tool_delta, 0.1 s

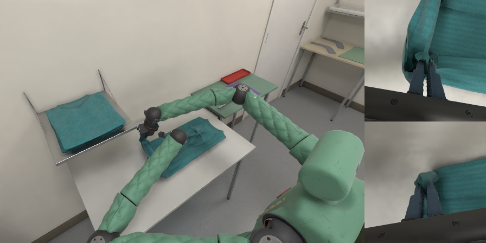R -230 869 818, -39 92 10, 77 26 59, 8. L -101 873 660, -39 92 9, 76 26 59, 7. Base. Camera 990, 0 67 74, 100 0 0

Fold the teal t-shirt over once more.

R509519470503500501499 L510518470504499501499 B500500500
